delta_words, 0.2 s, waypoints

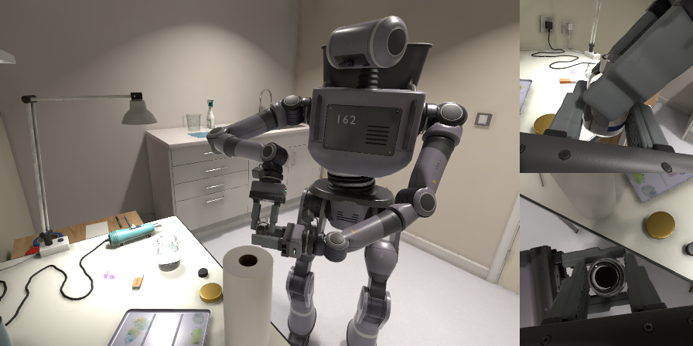R 19 383 646, -14 84 -53, -96 1 28, 40. L 7 411 652, -97 1 26, 26 0 97, 43. Camera 566, 1 33 94, 100 -3 0

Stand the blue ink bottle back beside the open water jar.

R right 0 tipaway 0 close 40 L right 0 open 28
